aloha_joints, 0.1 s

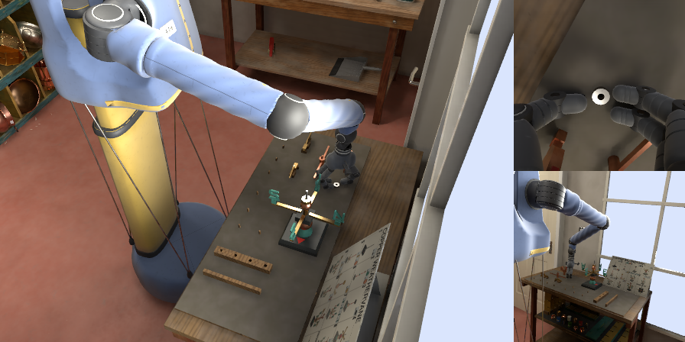R joints 80 11 -118 81 -61 -4 -46, 736 25 12, -4 -1 -100, -89 -45 4, 29, tips 0 -27 157, 15 25 160, -15 25 160. Torso joints 905. Base. Camera 887 -1278 1413, -24 65 -72, 95 32 -3
[1.390, 0.194, -2.054, 1.413, -1.060, -0.074, -0.803, 0.19, 0.000, -0.027, 0.157, 0.015, 0.025, 0.160, -0.015, 0.025, 0.160, 0.905, 0.000, 0.000, 0.000]

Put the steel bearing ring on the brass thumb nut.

[1.388, 0.192, -2.055, 1.411, -1.060, -0.072, -0.804, 0.14, 0.000, -0.023, 0.158, 0.015, 0.020, 0.160, -0.015, 0.020, 0.160, 0.905, 0.000, 0.000, 0.000]
